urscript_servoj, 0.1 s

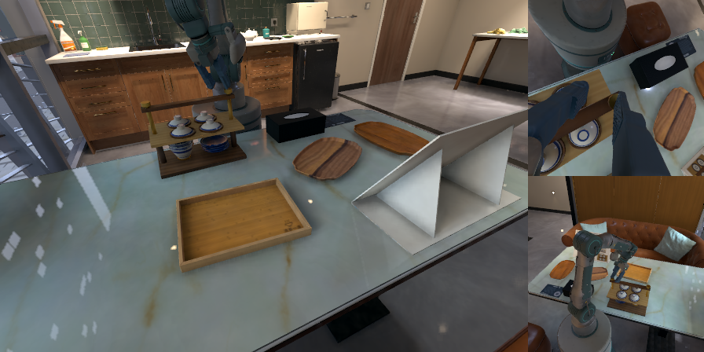R joints 47 7 116 13 83 9, 292 -202 990, -12 46 -88, 88 46 12, 42. Torso joints 56. Base. Camera 988 -703 1187, -60 57 -56, 71 71 -3
servoj([0.8257, 0.1275, 2.0162, 0.2258, 1.4416, 0.1582])
rq_move(135)
set_torso([0.056])
set_base([0.000, 0.000, 0.0000])

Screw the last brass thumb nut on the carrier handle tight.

servoj([0.7179, 0.1060, 2.0193, 0.0737, 1.4195, -0.1384])
set_base([0.000, 0.000, -0.0002])
